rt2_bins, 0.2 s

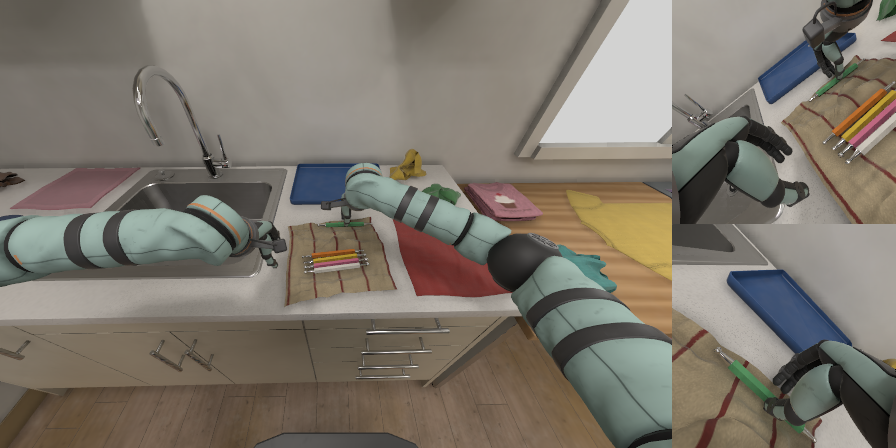R 631 -27 934, -1 7 -100, 100 5 0, 16, tips 13 25 104, 18 53 105, 3 54 105. L 460 130 988, 2 -17 -98, -100 -9 0, 35, tips 12 -16 105, 18 -63 106, 4 -63 105. Base. Head 0 35. Camera 154 1 1362, 73 0 -68, 0 -100 0

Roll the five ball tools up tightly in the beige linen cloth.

0 128 129 123 128 128 128 204 128 128 128 128 128 128 128 128 128 128 128 128 128 128 128 145 128 128 128 128 128 128 128 128 128 128 128 128 128 128
